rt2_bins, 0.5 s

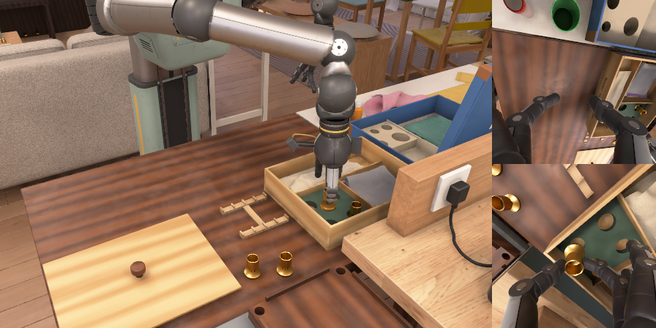R 694 -70 921, 6 1 -100, -69 72 -4, 19, tips 0 -19 144, 23 79 145, 0 18 146, -23 77 145. L 396 230 979, 17 -11 -98, 98 -9 18, 40, tips 0 30 145, 23 -102 129, 0 -28 147, -23 -103 129. Base. Camera 1165 -716 1505, -63 54 -55, 65 76 0

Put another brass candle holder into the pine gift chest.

0 131 136 103 128 128 128 247 128 128 128 128 128 128 128 128 128 128 128 128 128 128 128 128 128 128 173 128 128 128 128 128 128 128 128 128 128 128 128 128 128 128
